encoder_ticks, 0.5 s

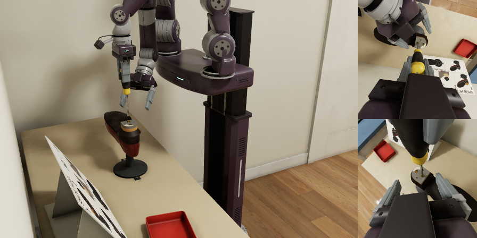R joints -40 11 47 124 0 -47 0, 342 46 278, 54 45 -71, 64 -77 0, 94. L joints -23 6 24 103 0 47 -162, 382 55 396, 0 1 -100, 9 100 1, 29. Torso joints 837. Base. Camera 897 1264 795, -48 -78 -40, -85 53 -1
1596,2179,2582,3455,2044,1518,2050,94,1787,2116,2321,3218,2043,2586,205,29,837,0,0,2048

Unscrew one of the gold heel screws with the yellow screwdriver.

1595,2179,2582,3455,2044,1517,2050,94,1787,2117,2330,3224,2045,2564,197,0,837,0,0,2048
